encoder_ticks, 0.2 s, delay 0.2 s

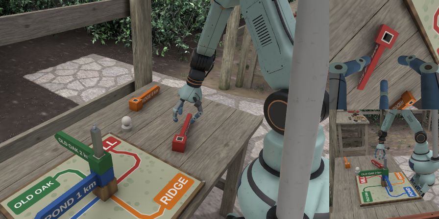R joints 22 21 128 41 23 -78, 370 -100 859, 16 16 -97, 93 31 20, 64, tips 0 -40 147, 34 20 146, -35 20 147. Torso joints 255. Base. Camera -99 651 1434, 51 -68 -52, -80 -60 1
2293,2286,3499,2518,2313,1158,64,0,-40,147,34,20,146,-35,20,147,255,0,0,2048

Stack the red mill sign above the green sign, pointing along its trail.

2306,2294,3499,2522,2314,1134,64,0,-40,147,34,20,146,-35,20,147,255,0,0,2048
